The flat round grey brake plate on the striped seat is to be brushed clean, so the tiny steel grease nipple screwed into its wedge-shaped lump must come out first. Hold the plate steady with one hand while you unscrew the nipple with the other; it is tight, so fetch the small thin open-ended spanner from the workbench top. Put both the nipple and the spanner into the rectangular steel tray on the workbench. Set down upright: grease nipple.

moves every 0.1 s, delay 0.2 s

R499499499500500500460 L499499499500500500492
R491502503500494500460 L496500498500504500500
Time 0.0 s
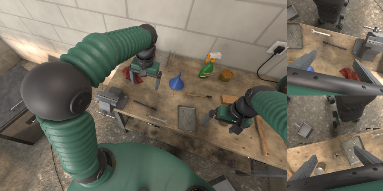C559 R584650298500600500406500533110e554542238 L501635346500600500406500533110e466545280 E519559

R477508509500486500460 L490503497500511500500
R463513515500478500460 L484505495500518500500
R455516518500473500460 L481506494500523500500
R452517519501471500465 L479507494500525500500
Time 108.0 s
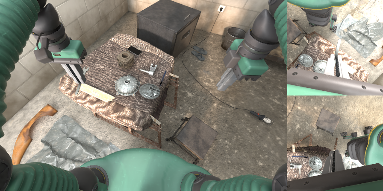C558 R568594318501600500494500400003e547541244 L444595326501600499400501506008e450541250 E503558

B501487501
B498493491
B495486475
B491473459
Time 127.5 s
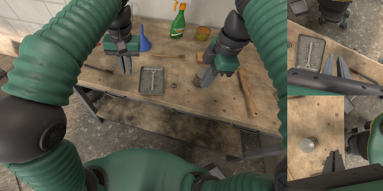C558 R551597324501600500488500401003e548542247 L480599339500600501400500507013e458544265 E503558

R451506519501505501500 L453486482
R451506519501505500500 L453485482
R451505518501505500500 L454486482
R452505519501505501500 L459487484
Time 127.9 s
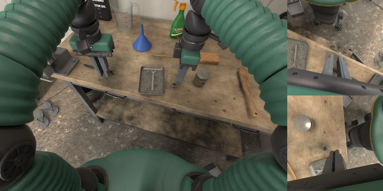C558 R531600333500600499481499402003e555544260 L460594332501600501400500507013e452542256 E503558

R453508518501505501500 L466489486
R458516516501505501500 L480493491
R466526513501505500500
R481533508501504500500 L500498499
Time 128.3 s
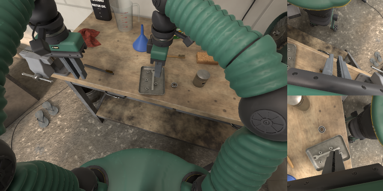C558 R511603340500600499474499403003e552551276 L443589326501600501400501507013e449541250 E503558

R495533503
R501520500
R502506499
hold
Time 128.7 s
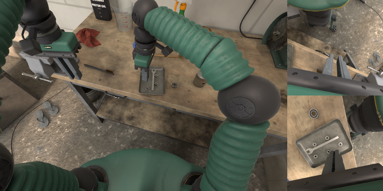C558 R501617344501600500469500405003e549554282 L441588325500600500400500507013e449541250 E503558

hold
hold
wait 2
R502499499 L501498499
hold
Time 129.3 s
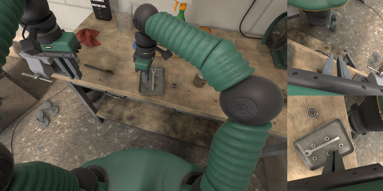C558 R502618344500600500469500405003e549554282 L441588325500600500400500507013e449541250 E503558

hold
hold
R501501499e504502503
R502503499500501501500
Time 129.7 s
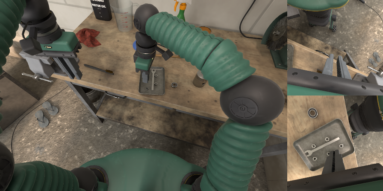C558 R502618344500600500469500405003e549554282 L441588325500600500400500507013e449541250 E503558

R502506498
R502506498
R501505498
R501504499
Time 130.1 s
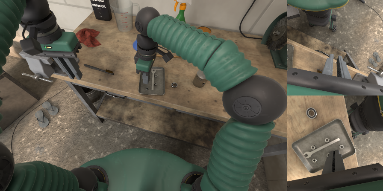C558 R502620344500600500468500405003e550554282 L441588325500600500400500507013e449541250 E503558

R500503499
R500502499
hold
R501499499500500500515
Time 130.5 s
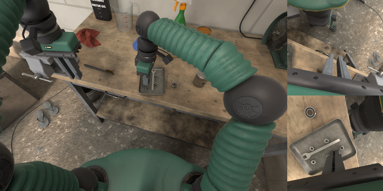C558 R502622344500600500468500405003e551554282 L441588325500600500400500507013e449541250 E503558

hold
hold
hold
hold
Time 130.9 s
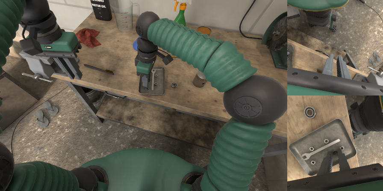C558 R503622344500600500468500405018e551554282 L441588325500600500400500507013e449541250 E503558

hold
R500482499
R502465498
R507454495
R516453491500499500500
R531463486
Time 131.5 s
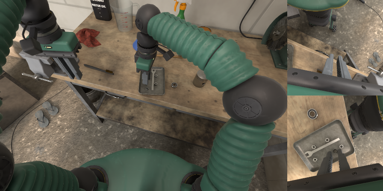C558 R503616344500600500468500405018e550554282 L441588325500600500400500507013e449541250 E503558

R544476482500500500522
R551484479
R552486478
R552487478
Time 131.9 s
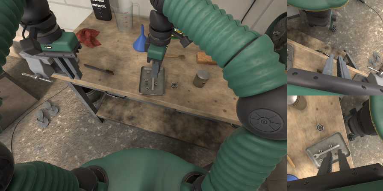C558 R514601339499600500469500405019e553549273 L441588325500600500400500507013e449541250 E503558

R551487478
R551487478
R552487478
R552487478499500499500
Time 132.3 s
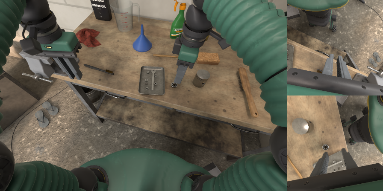C558 R535596331499600501469500405040e553543256 L441588325500600500400500507013e449541251 E503558

R551487479
R546488481
R539490484
R523493489
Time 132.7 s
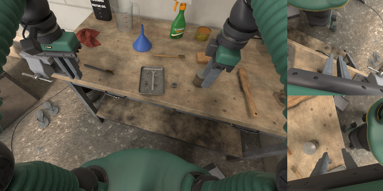C558 R558590321499600500469500405040e548541246 L441588325500600500400500507013e449541251 E503558

R509497495
hold
hold
hold
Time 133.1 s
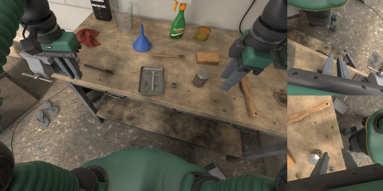C558 R566588318499600500469500405040e548541245 L441588325500600500400500507013e449541251 E503558

hold
hold
R499499499
hold
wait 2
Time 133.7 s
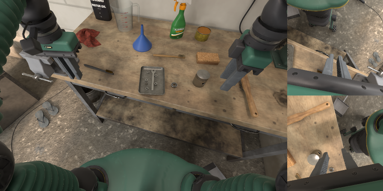C558 R566588318500600500469500405040e548541245 L441588325500600500400500507013e449541251 E503558

hold
hold
hold
hold
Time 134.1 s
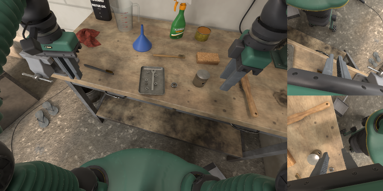C558 R566588318500600500469500405040e548541245 L441588325500600500400500507013e449541251 E503558

hold
hold
hold
hold
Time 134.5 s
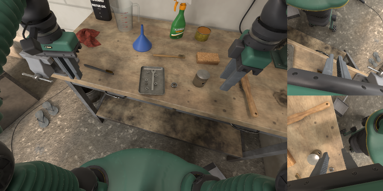C558 R566588318500600500469500405040e548541245 L441588325500600500400500507013e449541251 E503558

done
